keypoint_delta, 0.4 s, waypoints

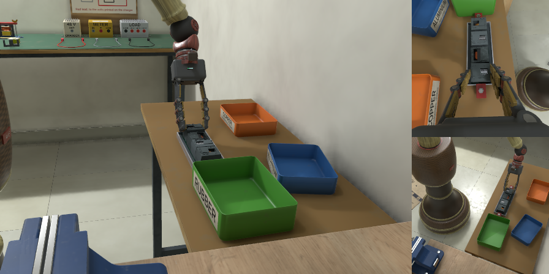R -18 398 1019, 14 84 -53, -97 -1 -26, 51. Camera 451, 2 40 92, 100 -4 0

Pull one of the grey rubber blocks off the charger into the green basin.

R500450497493500499511499502
